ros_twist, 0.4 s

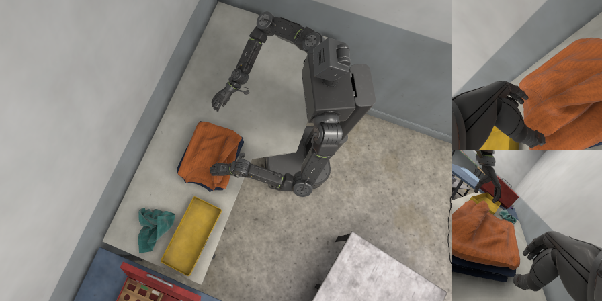R 522 -97 981, 28 24 -93, 71 60 37, 37, tips 12 15 104, 18 64 105, 3 64 105, -10 64 102, -24 66 91. L 540 243 957, 9 -2 -100, -97 21 -10, 65, tips 13 0 105, 18 -78 105, 3 -78 105, -11 -79 102, -23 -79 90. Base. Camera 488 690 2825, 1 -28 -96, -100 6 -3

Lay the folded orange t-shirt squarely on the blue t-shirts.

right_twist: {linear: {x: 0.000, y: 0.000, z: 0.000}, angular: {x: 0.00, y: 0.00, z: 0.00}}
right_gripper: {position: 0.037}
right_thumb: {thumb_x: 0.000, thumb_y: 0.000, thumb_z: 0.000}
right_index: {index_x: 0.000, index_y: 0.000, index_z: 0.000}
right_middle: {middle_x: 0.000, middle_y: 0.000, middle_z: 0.000}
right_ring: {ring_x: 0.000, ring_y: 0.000, ring_z: 0.000}
right_little: {little_x: 0.000, little_y: 0.000, little_z: 0.000}
left_twist: {linear: {x: 0.013, y: -0.020, z: -0.031}, angular: {x: 0.03, y: 0.11, z: -0.17}}
left_gripper: {position: 0.065}
left_thumb: {thumb_x: 0.000, thumb_y: 0.000, thumb_z: 0.000}
left_index: {index_x: 0.000, index_y: 0.000, index_z: 0.000}
left_middle: {middle_x: 0.000, middle_y: 0.000, middle_z: 0.000}
left_ring: {ring_x: 0.000, ring_y: 0.000, ring_z: 0.000}
left_little: {little_x: 0.000, little_y: 0.000, little_z: 0.000}
cmd_vel: {linear: {x: 0.000, y: 0.000}, angular: {z: 0.000}}
